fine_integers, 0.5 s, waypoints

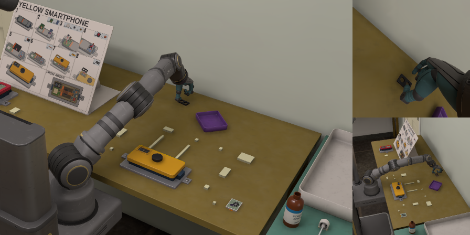R 679 -26 19, -1 -1 -100, 98 -18 0, 22, tips 13 16 90, 14 63 91, 6 37 62. Base. Camera -823 -794 991, 75 40 -53, 50 -87 6
67896,-2615,1851,24082,20138,-137,2160,1346,1575,9008,1354,6315,9102,554,3675,6212,0,0,0

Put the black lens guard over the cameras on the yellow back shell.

67903,-2537,-109,24017,20267,1,1849,1344,1738,9070,1359,6147,9131,556,3676,6225,3,-6,0
